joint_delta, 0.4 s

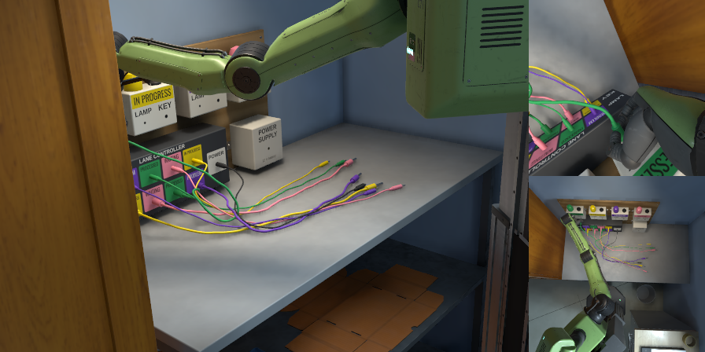R joints 58 20 45 -86 -82, 652 -445 1042, -6 -75 -66, 48 56 -67, 3, tips 19 34 106, 18 58 108, 7 45 62, -10 43 55. Torso joints 809. Base. Camera 408 918 1455, -5 -93 -36, -100 7 -6

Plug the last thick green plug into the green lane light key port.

R527503449526492497t501512494i503487493m500500500r500500500 B500500500
